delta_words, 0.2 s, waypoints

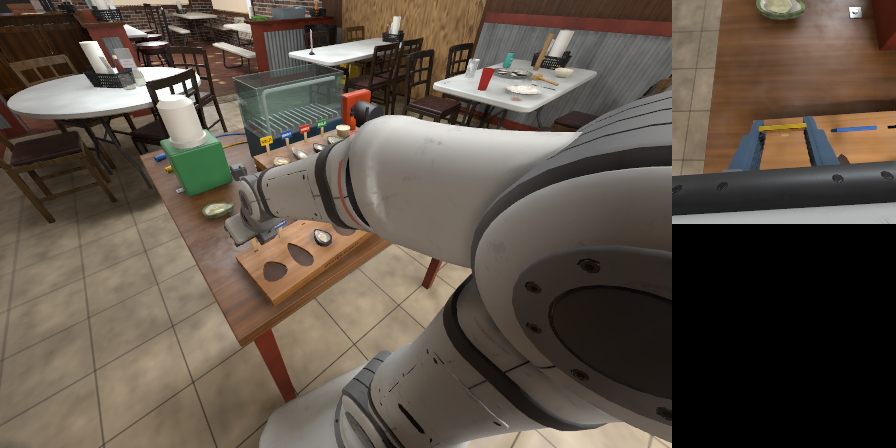R -192 410 412, -40 81 43, 73 -1 69, 39. Base. Camera 498, 0 68 74, 100 0 0

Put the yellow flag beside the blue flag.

R left 1 down 1 close 3
